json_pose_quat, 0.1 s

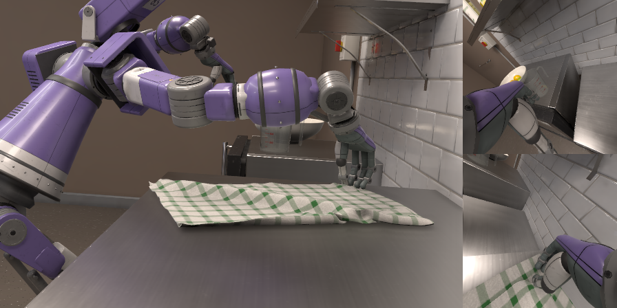R 342 -705 924, -1 0 -100, 100 4 -1, 12, tips 16 34 122, 21 61 124, 4 62 124, -12 59 122. L 475 -95 1074, 0 0 -100, -100 0 0, 96, tips 15 12 123, 21 -106 124, 4 -106 125, -13 -107 122. Camera -613 -1390 1144, 66 74 -15, 75 -66 6
{"right": {"position": [0.342, -0.705, 0.924], "rotation": [0.001, -0.694, -0.720, 0.002], "gripper": 0.012, "thumb": [0.016, 0.034, 0.122], "index": [0.021, 0.061, 0.124], "middle": [0.004, 0.062, 0.124], "ring": [-0.012, 0.059, 0.122]}, "left": {"position": [0.475, -0.095, 1.074], "rotation": [0.000, 0.708, -0.707, 0.000], "gripper": 0.096, "thumb": [0.015, 0.012, 0.123], "index": [0.021, -0.106, 0.124], "middle": [0.004, -0.106, 0.125], "ring": [-0.013, -0.107, 0.122]}}

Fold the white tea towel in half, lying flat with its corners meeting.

{"right": {"position": [0.341, -0.706, 0.922], "rotation": [0.003, -0.694, -0.720, 0.002], "gripper": 0.016, "thumb": [0.015, 0.031, 0.125], "index": [0.021, 0.062, 0.125], "middle": [0.004, 0.063, 0.124], "ring": [-0.012, 0.058, 0.122]}, "left": {"position": [0.475, -0.096, 1.074]}}
